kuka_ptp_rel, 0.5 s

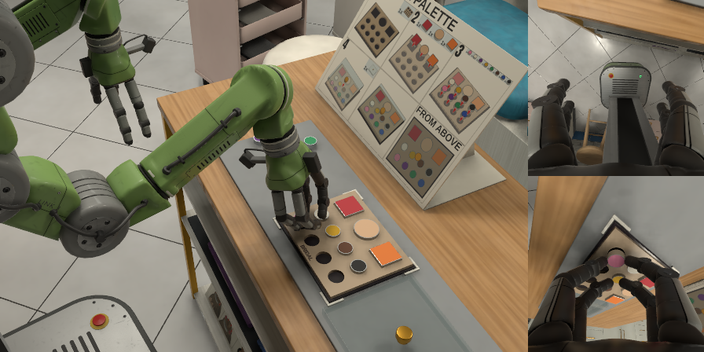R joints 1 -15 41 88 116 129 95, 481 -279 45, 18 -29 -94, 85 52 0, 22, tips 18 -18 147, 18 20 146, -18 12 145, -18 -12 145. L joints -26 -57 81 93 109 161 -135, 305 89 110, 0 0 -100, 0 -100 0, 126, tips 18 74 147, 18 -74 147, -18 -74 147, -18 74 147. Torso joints 658. Base. Camera 44 -822 803, 39 61 -69, 84 -55 -2

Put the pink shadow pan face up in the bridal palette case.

R: PTP_REL {A1 -0.01, A2 0.09, A3 -0.73, A4 0.07, A5 0.61, A6 -0.90, A7 0.76}
R: GRIP(7.3)
R: SET_thumb({thumb_x -0.1, thumb_y -1.9, thumb_z 0.4})
R: SET_index({index_x 0.0, index_y 1.3, index_z 1.0})
